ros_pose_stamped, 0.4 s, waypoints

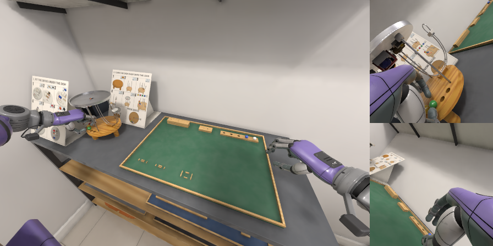R 535 -108 113, 44 43 -79, 57 55 62, 26, tips 15 26 124, 24 67 125, 6 68 125, -10 40 66. L 405 653 67, 40 7 -91, -88 32 -36, 12, tips 17 -27 106, 18 -64 108, 7 -45 65, -10 -42 58. Base. Head 26 35. Camera 180 38 431, 73 35 -58, 43 -90 0
right_pose: {position: {x: 0.5354, y: -0.1084, z: 0.1131}, orientation: {x: 0.369, y: 0.870, z: 0.302, w: 0.127}}
right_gripper: {position: 0.0257}
right_thumb: {thumb_x: 0.0148, thumb_y: 0.0264, thumb_z: 0.1244}
right_index: {index_x: 0.0236, index_y: 0.0666, index_z: 0.1249}
right_middle: {middle_x: 0.0059, middle_y: 0.0676, middle_z: 0.1247}
right_ring: {ring_x: -0.0098, ring_y: 0.0404, ring_z: 0.0659}
left_pose: {position: {x: 0.4052, y: 0.6533, z: 0.0671}, orientation: {x: -0.576, y: 0.790, z: -0.092, w: 0.188}}
left_gripper: {position: 0.0123}
left_thumb: {thumb_x: 0.0170, thumb_y: -0.0272, thumb_z: 0.1064}
left_index: {index_x: 0.0182, index_y: -0.0644, index_z: 0.1077}
left_middle: {middle_x: 0.0066, middle_y: -0.0447, middle_z: 0.0646}
left_ring: {ring_x: -0.0097, ring_y: -0.0419, ring_z: 0.0575}
base: {forward: 0.0000, left: 0.0000, turn_left: 0.000}
head: {pan: 0.448, tilt: 0.620}

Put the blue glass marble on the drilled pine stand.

right_gripper: {position: 0.0255}
right_thumb: {thumb_x: 0.0152, thumb_y: 0.0263, thumb_z: 0.1239}
right_index: {index_x: 0.0236, index_y: 0.0668, index_z: 0.1250}
right_middle: {middle_x: 0.0059, middle_y: 0.0678, middle_z: 0.1248}
right_ring: {ring_x: -0.0098, ring_y: 0.0403, ring_z: 0.0666}
left_pose: {position: {x: 0.3878, y: 0.6539, z: 0.0844}, orientation: {x: -0.576, y: 0.790, z: -0.092, w: 0.188}}
left_gripper: {position: 0.0115}
left_thumb: {thumb_x: 0.0170, thumb_y: -0.0282, thumb_z: 0.1063}
left_index: {index_x: 0.0177, index_y: -0.0654, index_z: 0.1077}
left_middle: {middle_x: 0.0066, middle_y: -0.0440, middle_z: 0.0714}
left_ring: {ring_x: -0.0097, ring_y: -0.0408, ring_z: 0.0633}
base: {forward: 0.0001, left: 0.0002, turn_left: 0.000}
head: {pan: 0.446, tilt: 0.620}
